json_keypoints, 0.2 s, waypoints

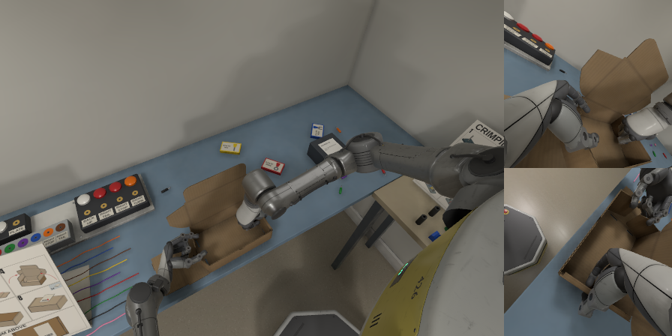R 505 -113 31, -9 -53 -84, 27 80 -53, 3, tips 17 33 122, 20 58 118, 7 47 70, -11 45 62. L 578 98 73, -29 -92 -24, -96 29 7, 28, tips 14 -20 133, 18 -81 135, 6 -47 78, -11 -44 70. Base. Camera 224 261 927, 40 -46 -79, -74 -67 2
{"right": {"points": [515.6, -49.3, 132.0, 501.5, -122.2, 37.1, 507.8, -103.9, 24.8], "thumb": [16.8, 33.1, 121.7], "index": [20.1, 57.6, 118.5], "middle": [7.3, 46.9, 70.3], "ring": [-10.6, 45.2, 61.9]}, "left": {"points": [612.7, 208.8, 102.0, 554.6, 104.7, 74.3, 600.5, 91.0, 71.1], "thumb": [13.6, -20.1, 133.4], "index": [17.9, -81.2, 135.0], "middle": [6.5, -47.3, 78.1], "ring": [-10.8, -43.8, 70.0]}, "base": [0.0, 0.0, 0.000]}

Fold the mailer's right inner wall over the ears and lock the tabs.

{"right": {"points": [516.2, -49.9, 127.8, 501.9, -122.4, 32.7, 507.4, -106.5, 21.9], "thumb": [19.9, 62.2, 107.7], "index": [23.2, 41.5, 110.3], "middle": [7.3, 47.9, 67.8], "ring": [-11.6, 46.4, 60.1]}, "left": {"points": [611.0, 208.5, 95.5, 551.1, 104.9, 68.2, 600.7, 90.2, 64.6], "thumb": [13.3, -18.1, 133.5], "index": [15.9, -84.1, 135.0], "middle": [6.5, -47.4, 77.9], "ring": [-10.8, -43.8, 70.1]}, "base": [0.1, 0.0, 0.000]}
